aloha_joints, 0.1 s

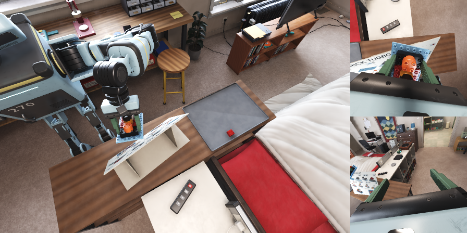R joints 57 79 20 141 -90 72 33, 387 -300 489, 86 39 -34, 42 -91 2, 110. L joints 145 69 -99 113 -82 84 26, 486 335 359, 40 -13 -91, -31 -95 -1, 62. Torso joints 444. Base. Camera 779 361 896, -42 24 -87, 48 88 1
[2.538, 1.204, -1.727, 1.970, -1.424, 1.459, 0.460, 0.57, 0.988, 1.378, 0.349, 2.458, -1.579, 1.258, 0.576, 1.00, 0.444, 0.000, 0.000, 0.000]

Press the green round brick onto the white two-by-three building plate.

[2.539, 1.203, -1.726, 1.969, -1.423, 1.462, 0.460, 0.48, 0.987, 1.377, 0.351, 2.458, -1.579, 1.259, 0.575, 1.00, 0.444, 0.000, 0.000, 0.000]
